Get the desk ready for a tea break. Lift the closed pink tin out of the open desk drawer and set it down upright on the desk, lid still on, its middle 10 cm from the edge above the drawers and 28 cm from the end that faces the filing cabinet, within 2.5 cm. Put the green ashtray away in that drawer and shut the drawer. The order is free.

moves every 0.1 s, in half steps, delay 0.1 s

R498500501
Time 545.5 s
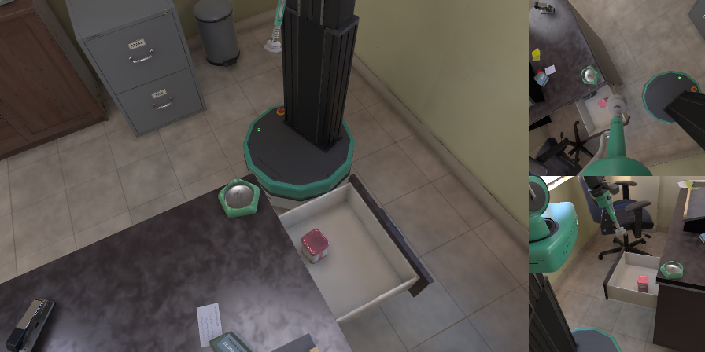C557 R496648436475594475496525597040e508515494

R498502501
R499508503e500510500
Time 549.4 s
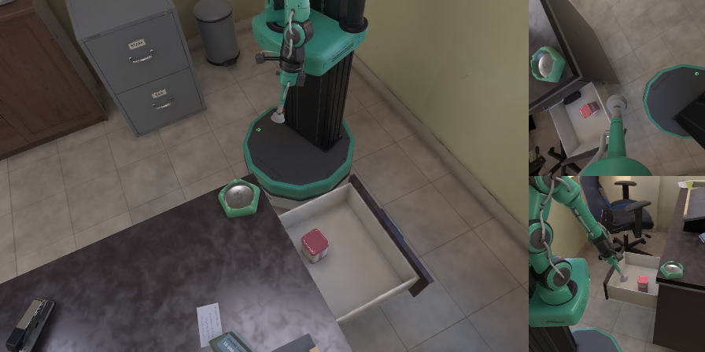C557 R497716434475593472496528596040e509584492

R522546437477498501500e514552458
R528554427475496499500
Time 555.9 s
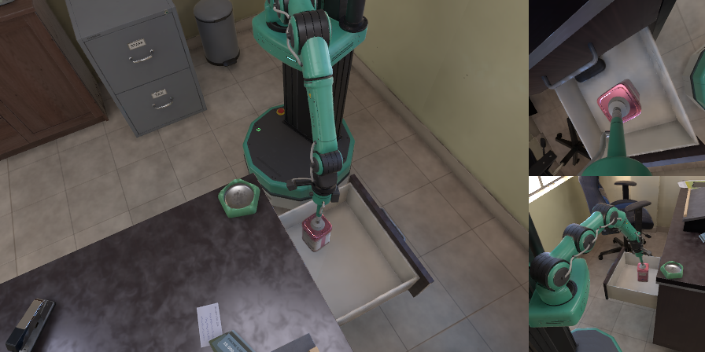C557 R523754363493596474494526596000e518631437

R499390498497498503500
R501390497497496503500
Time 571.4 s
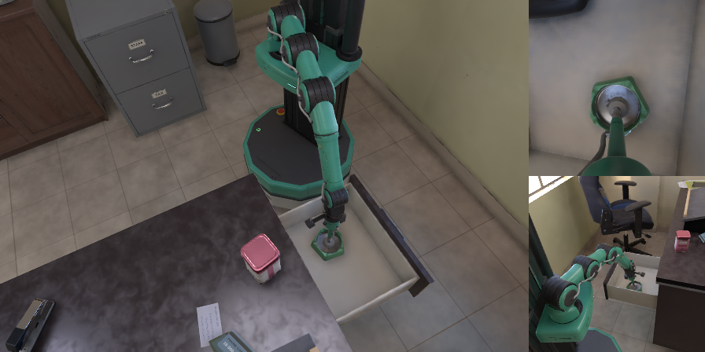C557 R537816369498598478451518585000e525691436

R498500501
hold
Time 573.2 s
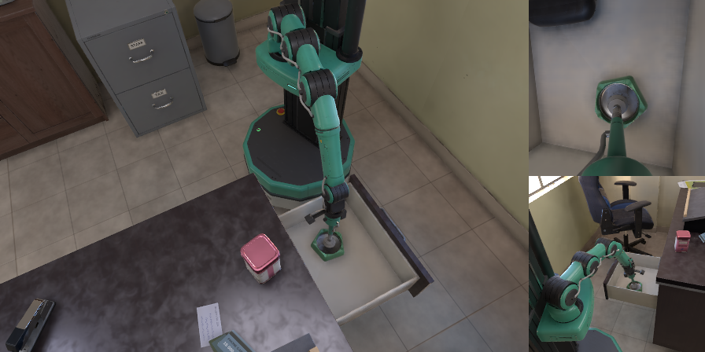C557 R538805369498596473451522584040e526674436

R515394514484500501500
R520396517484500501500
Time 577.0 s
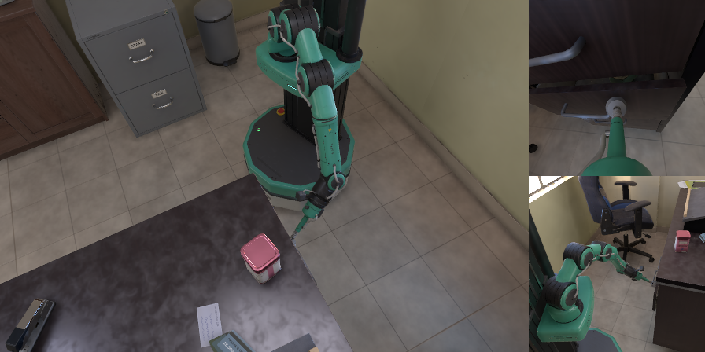C557 R499787360444561444443521580040e524682444

R480496489500500500500
R485496492
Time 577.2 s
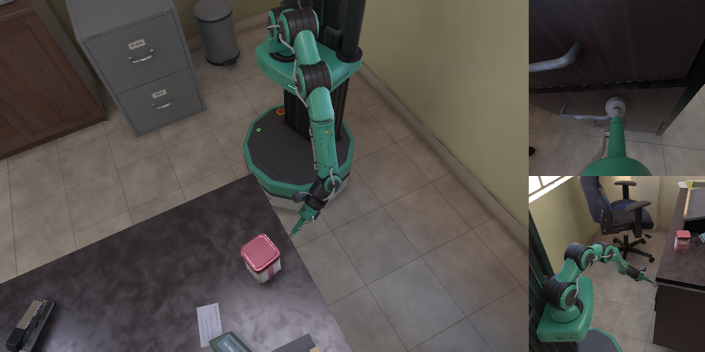C557 R495788358444560444443521580040e522683444

R490496495
R492496496
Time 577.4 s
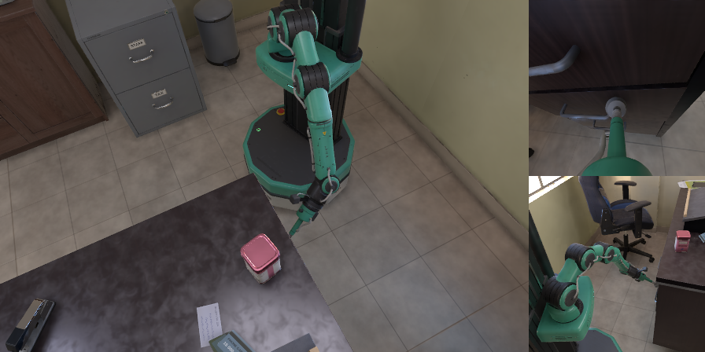C557 R494788357443560444443521580040e521683443

R492496496
hold
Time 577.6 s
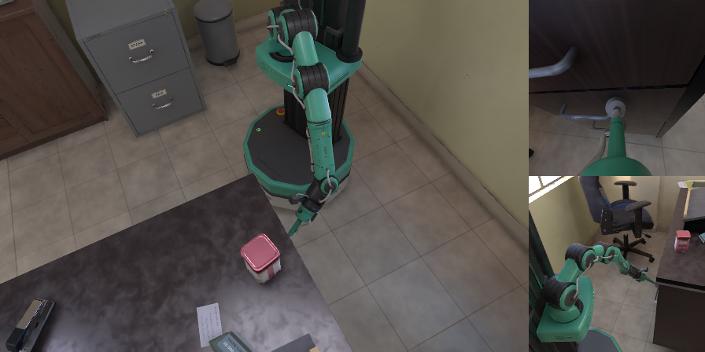C557 R494788357443560444443521580040e521683443

R495494497
R495496497
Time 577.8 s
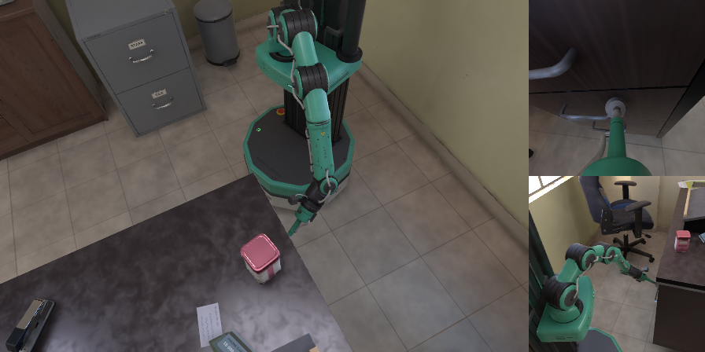C557 R493788357443560444443521580040e521683443

R492496496
hold
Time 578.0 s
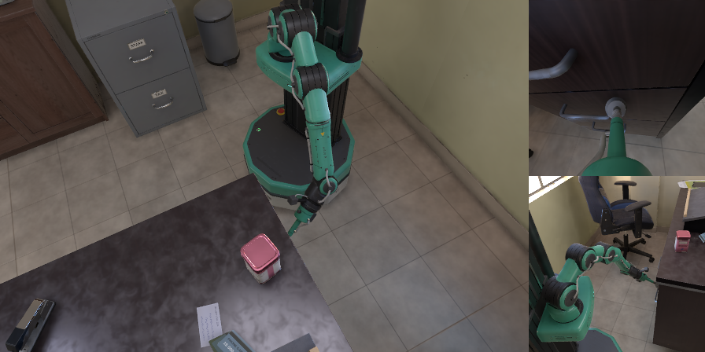C557 R493788357443560444443520580040e521683443

R494494495
R494492495
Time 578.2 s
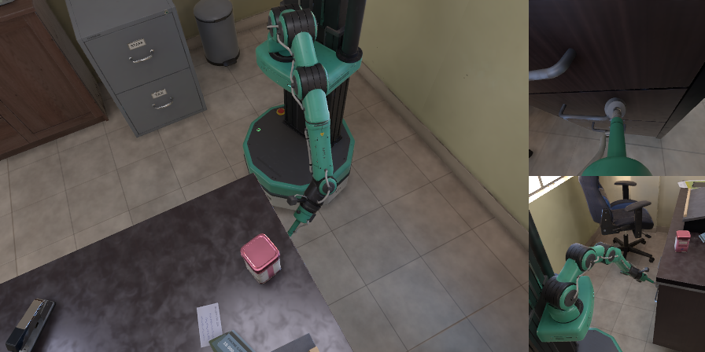C557 R492788357443560444443520580040e520683443

R492492496
R492492494
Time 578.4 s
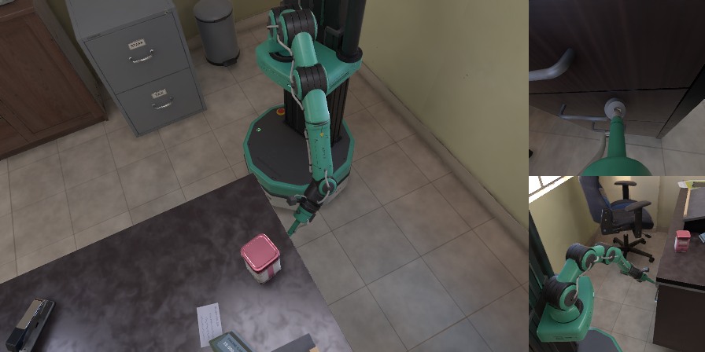C557 R492788357443560444443520579040e520683443

R492494494
R492492494
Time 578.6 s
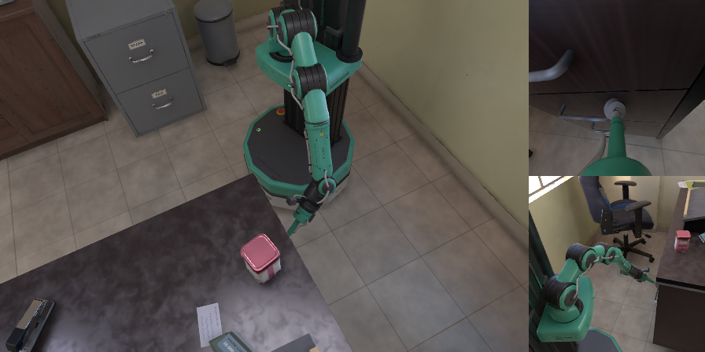C557 R492788357443560444443520579040e520684443

hold
hold
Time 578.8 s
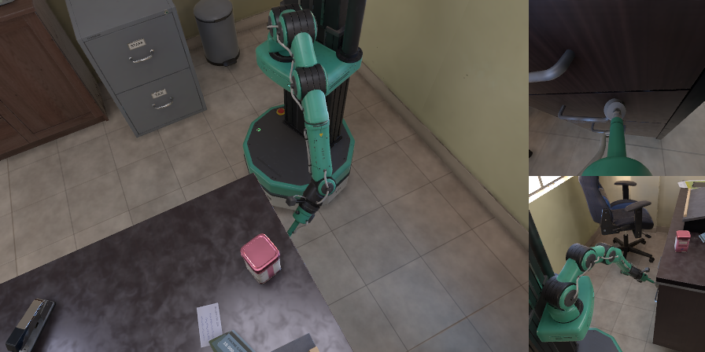C557 R492788356443560444443520579040e520684443

R509484503
R526474511499500498500
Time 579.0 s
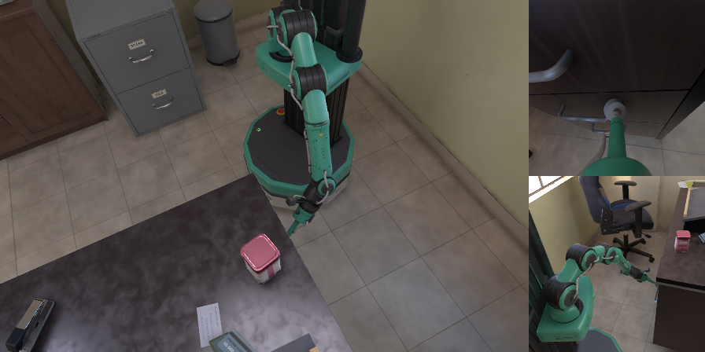C557 R492787357443560444443520580040e521683443

R548464521503500495500
R566462532
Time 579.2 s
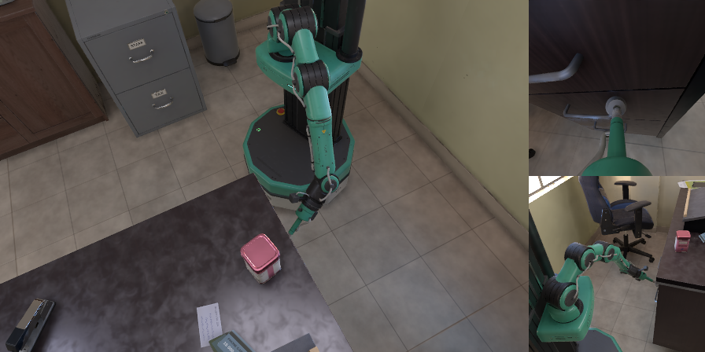C557 R497784359444561444443521580040e523678444

R573460534503500497500
R569462535505500496500
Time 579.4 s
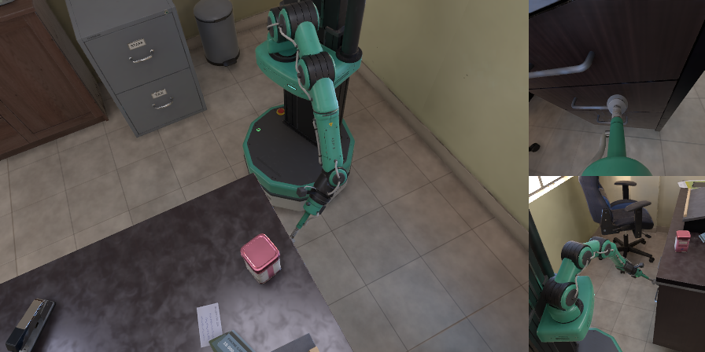C557 R503780361445562444443521580040e525676445

R553470528
R533480517
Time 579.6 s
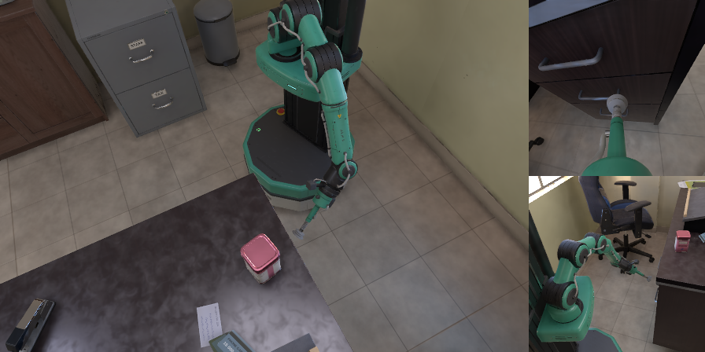C557 R511776365446564445444520580040e530669448

R516490510
R505494503
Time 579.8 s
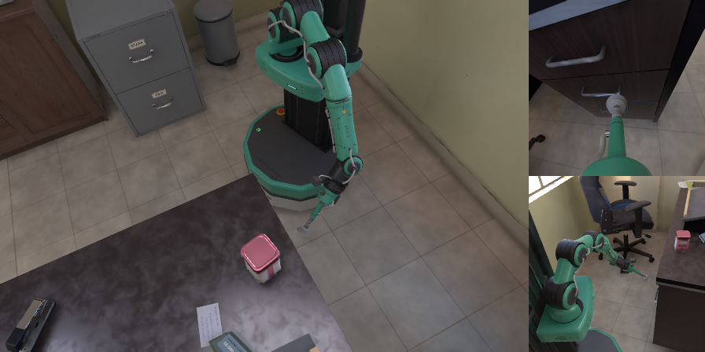C557 R513775366446564446444520580040e531668449

hold
hold
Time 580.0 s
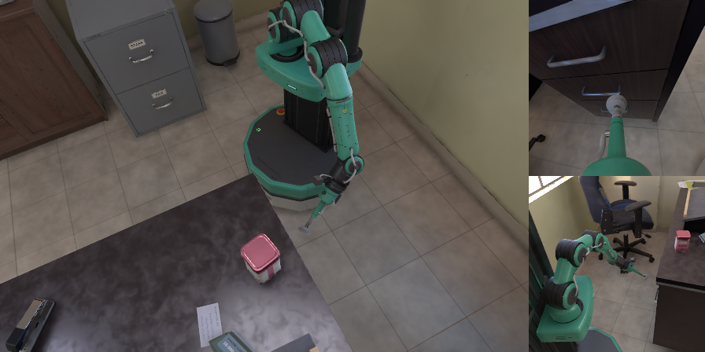C557 R514775366446564446444520580040e532668449

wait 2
R499496503
hold
